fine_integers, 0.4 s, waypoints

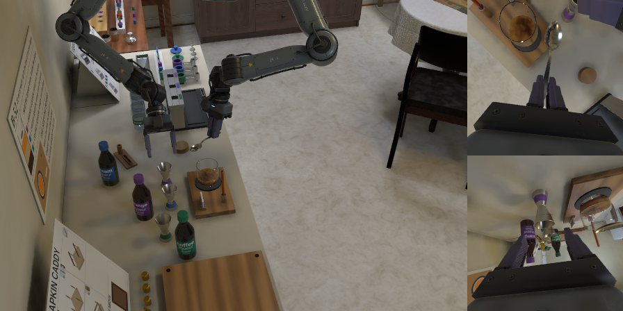R 436 -70 124, 68 30 -67, -40 92 0, 74. L 311 77 132, 25 -14 -96, -49 -87 0, 11. Base. Camera 1778 505 1251, -76 -19 -62, -22 98 -3
43559,-7007,12367,-4731,22633,2140,7386,31120,7652,13203,29374,-7716,4268,1147,0,0,0

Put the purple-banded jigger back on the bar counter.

43552,-6997,12369,-4748,22629,2147,7386,25765,6206,9871,30927,-1149,4670,0,2,-1,-1
